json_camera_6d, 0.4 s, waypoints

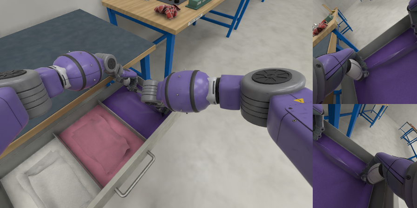R 22 27 660, -9 66 75, 61 -56 57, 0, tips 16 44 123, 22 53 127, 3 50 125, -12 47 122. L -133 -80 736, -8 65 76, -65 55 -53, 0, tips 17 -44 122, 21 -59 125, 4 -55 123, -13 -55 122. Base. Head 6 54. Camera 1278, 0 -58 -81
{"right": {"position": [0.022, 0.027, 0.660], "rotation": [-0.790, -0.503, 0.351, 0.607, -0.558, 0.566], "gripper": 0.000, "thumb": [0.016, 0.044, 0.123], "index": [0.022, 0.053, 0.127], "middle": [0.003, 0.050, 0.125], "ring": [-0.012, 0.047, 0.122]}, "left": {"position": [-0.133, -0.080, 0.736], "rotation": [0.756, 0.533, -0.380, -0.650, 0.545, -0.529], "gripper": 0.000, "thumb": [0.017, -0.044, 0.122], "index": [0.021, -0.059, 0.125], "middle": [0.004, -0.055, 0.123], "ring": [-0.013, -0.055, 0.122]}, "base": [0.000, 0.000, 0.000], "head": [0.101, 0.949]}

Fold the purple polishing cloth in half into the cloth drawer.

{"right": {"position": [0.022, 0.027, 0.661], "rotation": [-0.793, -0.496, 0.355, 0.604, -0.562, 0.565], "gripper": 0.000, "thumb": [0.018, 0.063, 0.114], "index": [0.019, 0.035, 0.119], "middle": [0.004, 0.043, 0.121], "ring": [-0.012, 0.047, 0.122]}, "left": {"position": [-0.129, -0.084, 0.737], "rotation": [0.750, 0.539, -0.383, -0.661, 0.596, -0.457], "gripper": 0.042, "thumb": [0.014, -0.017, 0.124], "index": [0.021, -0.075, 0.125], "middle": [0.004, -0.074, 0.126], "ring": [-0.013, -0.075, 0.122]}, "base": [0.000, 0.000, 0.000], "head": [0.100, 0.949]}
